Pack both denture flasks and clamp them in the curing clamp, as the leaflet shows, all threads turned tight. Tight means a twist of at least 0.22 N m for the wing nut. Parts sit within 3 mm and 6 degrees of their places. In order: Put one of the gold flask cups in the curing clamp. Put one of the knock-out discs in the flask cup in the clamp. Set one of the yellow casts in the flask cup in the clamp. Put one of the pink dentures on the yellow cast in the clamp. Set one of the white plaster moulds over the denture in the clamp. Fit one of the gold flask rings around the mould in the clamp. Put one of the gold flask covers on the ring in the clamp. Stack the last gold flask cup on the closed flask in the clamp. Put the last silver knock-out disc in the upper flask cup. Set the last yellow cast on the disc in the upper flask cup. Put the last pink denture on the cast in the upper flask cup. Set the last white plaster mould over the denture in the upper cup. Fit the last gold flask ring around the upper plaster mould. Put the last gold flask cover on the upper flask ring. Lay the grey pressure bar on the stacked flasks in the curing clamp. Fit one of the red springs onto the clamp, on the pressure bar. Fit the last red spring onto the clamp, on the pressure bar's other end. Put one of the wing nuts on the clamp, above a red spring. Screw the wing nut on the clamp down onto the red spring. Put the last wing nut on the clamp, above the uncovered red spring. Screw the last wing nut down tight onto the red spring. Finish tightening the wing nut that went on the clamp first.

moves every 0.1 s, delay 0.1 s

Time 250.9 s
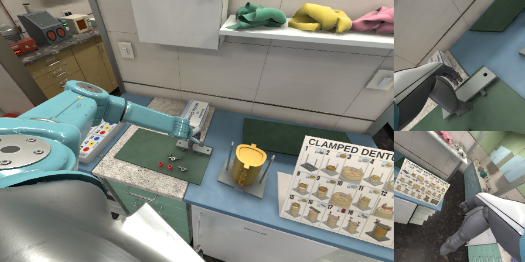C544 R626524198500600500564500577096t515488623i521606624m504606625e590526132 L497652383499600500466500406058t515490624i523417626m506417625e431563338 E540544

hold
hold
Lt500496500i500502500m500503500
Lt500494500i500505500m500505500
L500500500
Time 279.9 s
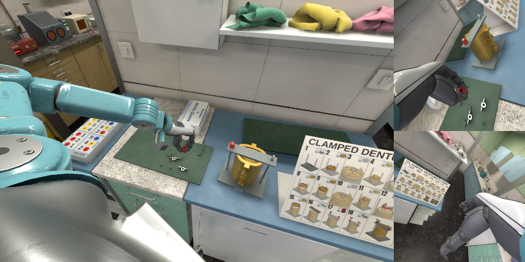C544 R626523198500600500564500577096t515488623i521606624m504606625e591526132 L491621353500600500418500443008t515466624i524443626m506441625e403545325 E540544

L551478489500504500500
L550479489500504500500e539505524
L550479490500503500500e542502523
L550479490500503499500e545498521
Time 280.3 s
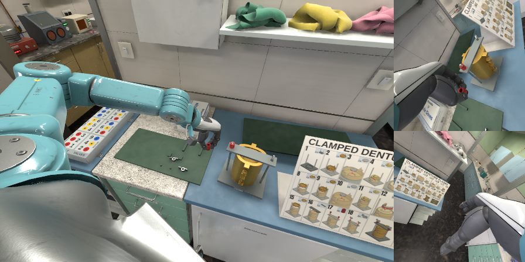C544 R626524198500600500564500577096t515488623i521606624m504606625e591526132 L513612348499600500415499448008t515466624i524443626m506441625e418549336 E540544

L550479490500504499500e547498518
L550479489500504500500
L551479489500504500500
L551479489500504500500
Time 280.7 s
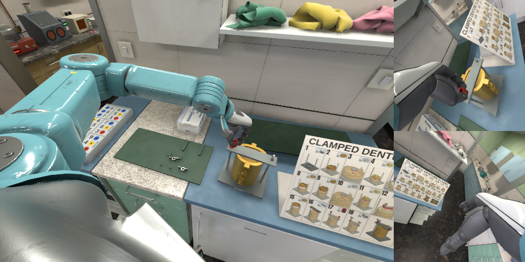C544 R626523198500600500564500577096t515488623i521606624m504606625e591526133 L534602344499600500412499452008t515466624i524443626m506441625e438548343 E540544

L551483490500503500500
L552488489500503499500
L546502490500503499500
L535518493501503499500t504485495i498510496m500506497e535507495
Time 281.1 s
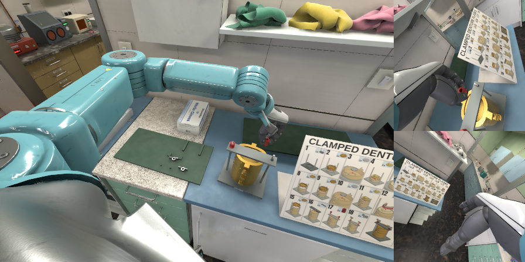C544 R626523198500600500564500577096t515488623i521606624m504606625e591526133 L556596339499600499410499457008t515466624i524443626m506441625e460546345 E540544

L521526496t504483494i498511495m500507496
L509523498t504481493i497512495m499508496
L501514499
L499505501500500500500
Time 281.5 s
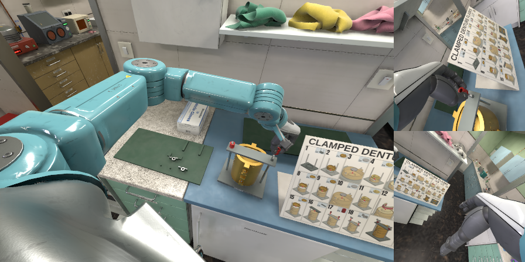C544 R626523198500600500564500577096t515488623i521606624m504606625e591526133 L564605337500600500409500459008t515466624i524444625m506442624e470550344 E540544

hold
L500500500
hold
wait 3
L500502500
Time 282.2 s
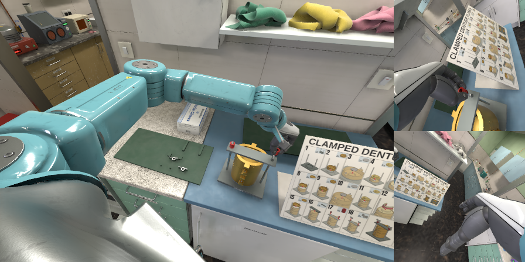C544 R626523198500600500564500577096t515488623i521606624m504606625e591526133 L564606337500600500409500459008t515465624i524444625m505442624e470551344 E540544

L500504500499500499500
L500505500
L500505501
L500506500
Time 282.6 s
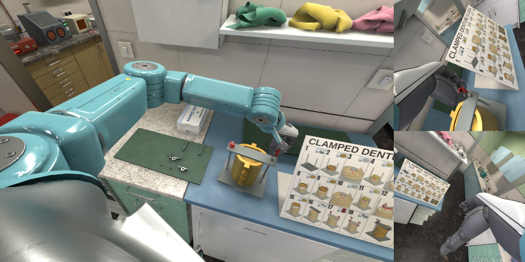C544 R626523198500600500564500577096t515488623i521606624m504606625e591526133 L564607337500600499409500459008t515465624i524444625m505442624e470552343 E540544

L500506499
L499507499
L500500500t502482494
L501495501
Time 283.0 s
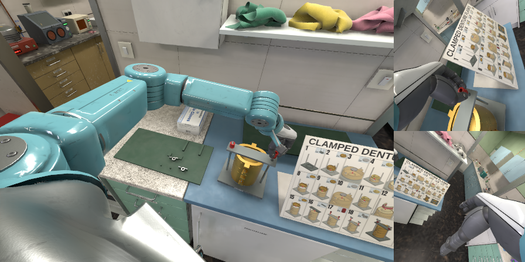C544 R626523198500600500564500577096t515488623i521606624m504606625e591526133 L563610337500600499409500459008t515465624i524443625m505442624e470553343 E540544

hold
hold
hold
hold
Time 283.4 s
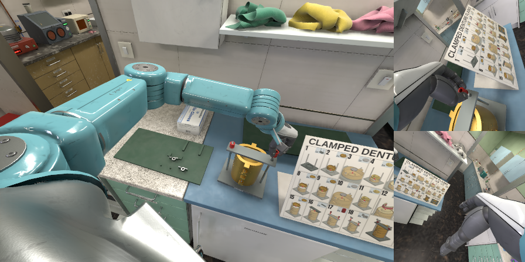C544 R626523198500600500564500577096t515488623i521606624m504606625e591526133 L564608337500600499409500459008t515466624i524444625m505442624e470553343 E540544

hold
L500501500
L500502500
L500503500
L500503500
L500503500
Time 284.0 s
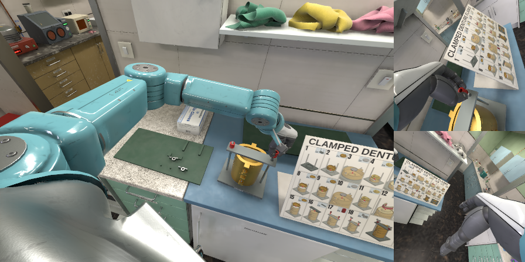C544 R626523198500600500564500577096t515488623i521606624m504606625e591526133 L564609337500600499409500459008t515466624i524444625m505442624e470553343 E540544

L500503500
hold
L500502500
L500502500
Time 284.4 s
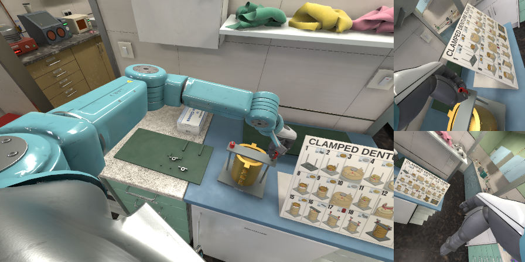C544 R626523198500600500564500577096t515488623i521606624m504606625e591526133 L564610337500600499409500459008t515466624i524444625m505442624e470554343 E540544

L500503500
L500503500t502486495i498510496m501504498
Lt502487496m501503499
L500502500
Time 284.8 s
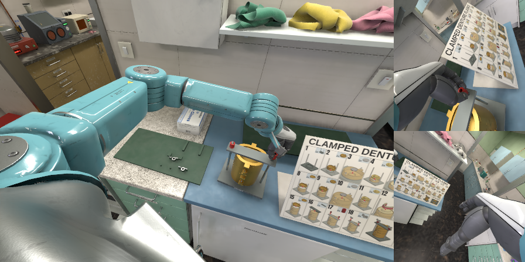C544 R626523198500600500564500577096t515488623i521606624m504606625e591526133 L564611337500600499409500459008t515466624i524444625m506442624e470554343 E540544

L500503500
L500503500
L500502500
L500502500
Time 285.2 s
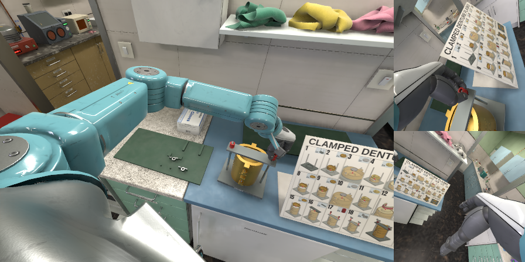C544 R626523198500600500564500577096t515488623i521606624m504606625e591526133 L564612337500600499409500459009t514466624i524444625m506441625e470555343 E540544

L500503500
L500503500
L500502501
L500502501
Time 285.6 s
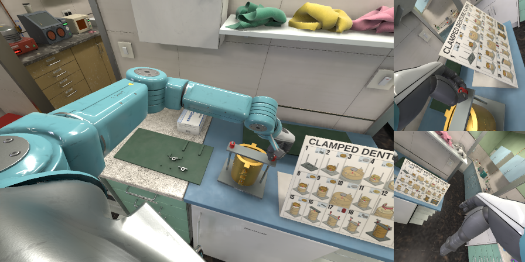C544 R626523198500600500564500577096t515488623i521606624m504606625e591526133 L564613337500600499409500459009t514466624i524444625m506441625e470555343 E540544

L500503500
L500503500
L500502500t503486496m500505498
L500502500
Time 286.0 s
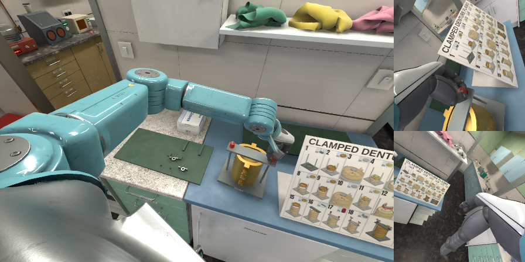C544 R626523198500600500564500577096t515488623i521606624m504606625e591526133 L564614337500600499409500459009t514466624i524444625m506441625e470556343 E540544

L500503500t503485495
L500503500
Lt503484494i498510496m499506497
Lt504482494i498511496m499507497
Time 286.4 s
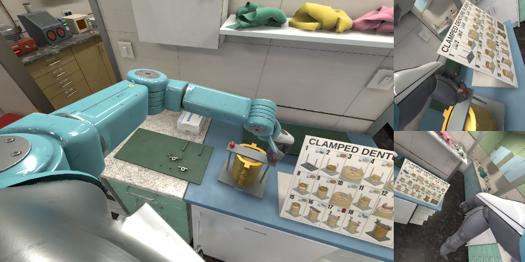C544 R626523198500600500564500577096t515488623i521606624m504606625e591526133 L564615337501600499409500459008t514466624i524444625m507441625e470556343 E540544

Lt504480493i498512495m499508497
L500501501m500507497
hold
L501500499
L501499499
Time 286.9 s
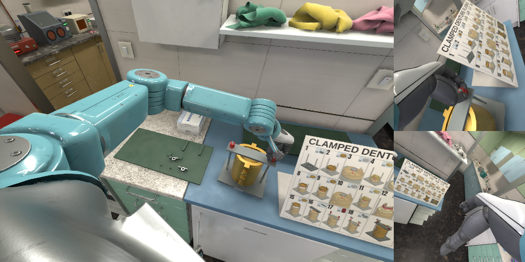C544 R626523198500600500564500577096t515488623i521606624m504606625e591526133 L564615338500600499409500459007t515466624i525445625m506442624e470556343 E540544

L500500499t504483494i496510496m500506498
L500501499t503486496i497508497m500504499
hold
L500502499t504485495m499505497
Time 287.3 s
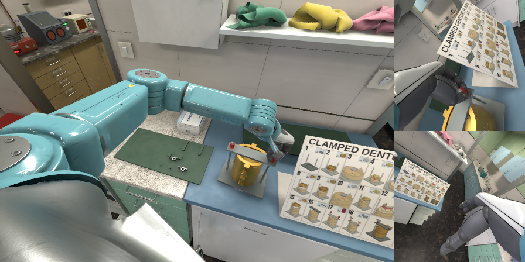C544 R626523198500600500564500577096t515488623i521606624m504606625e591526133 L564615337500600499409500459008t515466624i524444625m507442625e470556343 E540544

L500503499t504483494i497510496m499506497
Lt504481493i497511495
L500502500t504480493i497512495m500507497
L499501501
L499500501
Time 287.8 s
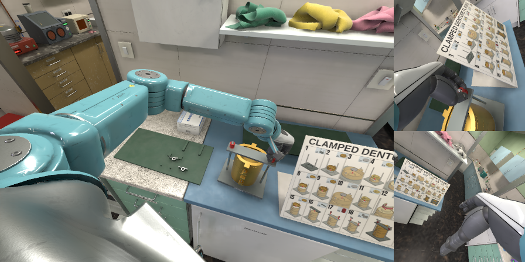C544 R626523198500600500564500577096t515488623i521606624m504606625e591526133 L564615337501600499409500459008t514466624i524445625m506442624e470557343 E540544

hold
L499499502
L499500503
L500501502
hold
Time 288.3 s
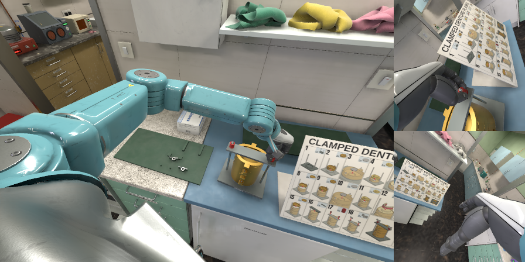C544 R626523198500600500564500577096t515488623i521606624m504606625e591526133 L563615337500600499409500459008t515466624i524444625m506442624e470556343 E540544

L500502501
L500503501
L500503501
L500504500
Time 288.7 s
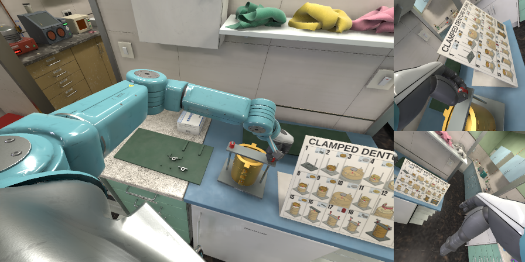C544 R626523198500600500564500577096t515488623i521606624m504606625e591526133 L563615338501600499409500459008t515466624i524444625m506442624e470556343 E540544

hold
L500503501
L501501501
hold
L500502500
hold
L500503500
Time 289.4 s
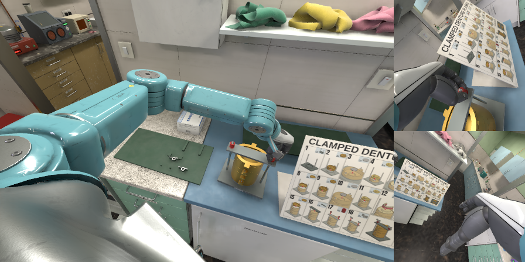C544 R626523198500600500564500577096t515488623i521606624m504606625e591526133 L564615338501600499409500459008t515466624i524444625m506442624e470557343 E540544

hold
L501503500
L502502500
L502501500
L502500500
L502500499
L501500499
L501501499
L501502499
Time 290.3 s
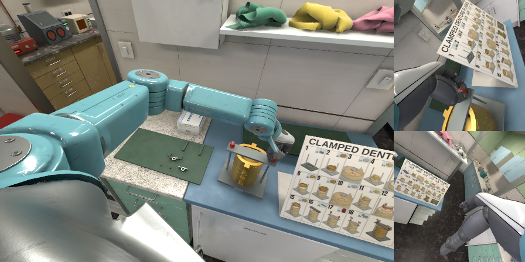C544 R626523198500600500564500577096t515488623i521606624m504606625e591526133 L564615337500600499409500459008t515466624i524445625m506442624e470557343 E540544

L500502499
L501502499
hold
L501501498
L500501498
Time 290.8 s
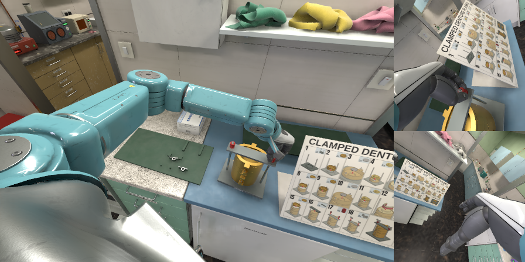C544 R626523198500600500564500577096t515488623i521606624m504606625e591526133 L564615337500600499409500458008t515466624i524445625m506442624e470557343 E540544

hold
L500502499500500500500
hold
L500503499
L500502499
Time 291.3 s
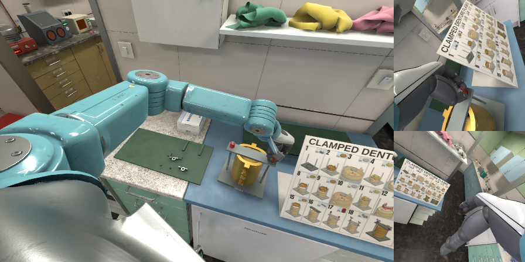C544 R626523198500600500564500577096t515488623i521606624m504606625e591526133 L564615337501600500409500458008t515466624i524445625m506442624e470557343 E540544

L499501498
hold
L499500499
hold
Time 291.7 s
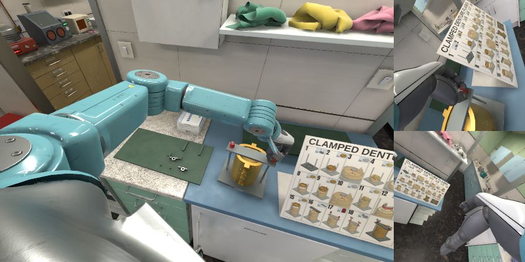C544 R626523198500600500564500577096t515488623i521606624m504606625e591526133 L563615337501600500409500458008t514466624i524445625m506442625e470557343 E540544

hold
L500501499
L500502499
L500502500t506481493
L500503500
L499502499
L498501500
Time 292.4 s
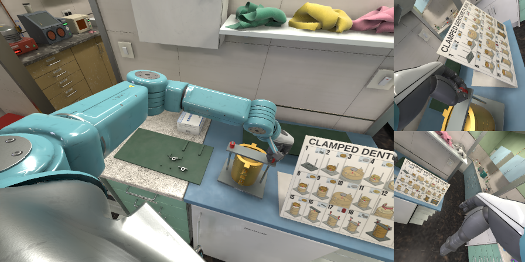C544 R626523198500600500564500577096t515488623i521606624m504606625e591526133 L563615337501600500409501459008t515466624i524445625m506442625e470557343 E540544

L498501502
L500501500
L500502500
hold
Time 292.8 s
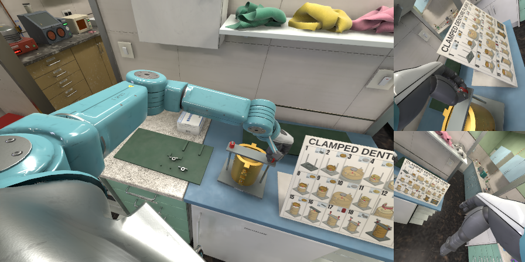C544 R626523198500600500564500577096t515488623i521606624m504606625e591526133 L563615337501600500409500458008t516466624i524444625m506442625e469557343 E540544

L500503500
hold
L499503501
L499502502
L499501503
hold
L500500504t503481493
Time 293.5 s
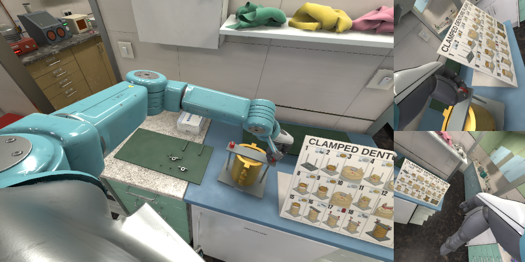C544 R626523198500600500564500577096t515488623i521606624m504606625e591526133 L563615337501600499409500459008t516466624i524444625m506442624e469557343 E540544

hold
L501499503
hold
hold
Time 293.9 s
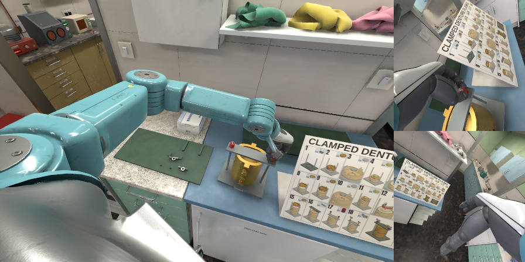C544 R626523198500600500564500577096t515488623i521606624m504606625e591526133 L563615338500600499409500459008t517466624i524444625m506442624e470557343 E540544

L500501502
L500502502
L500503501t502481493i497513495m500505498
L500503502
L501502503
L502501503
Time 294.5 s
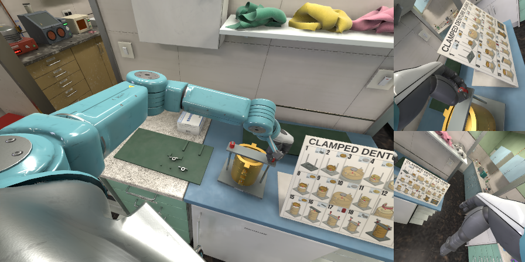C544 R626523198500600500564500577096t515488623i521606624m504606625e591526133 L563615338501600499409500459008t516466624i524444625m506443624e470557343 E540544

L501500501
L500501501
hold
L500502501
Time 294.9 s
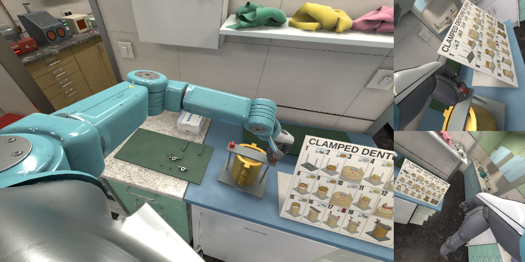C544 R626523198500600500564500577096t515488623i521606624m504606625e591526133 L564615338500600499409500459008t516466624i524445625m506443624e470557343 E540544

L500503501
L501502501
L502501501
L503501502
L503500501
L502499500
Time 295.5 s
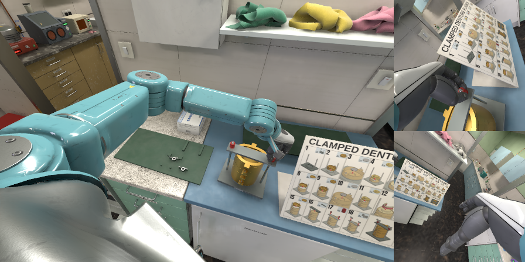C544 R626523198500600500564500577096t515488623i521606624m504606625e591526133 L564615338500600499409500458008t516467624i524445625m506443624e471557343 E540544

hold
L501500500t502479493
L501501500
L501502500
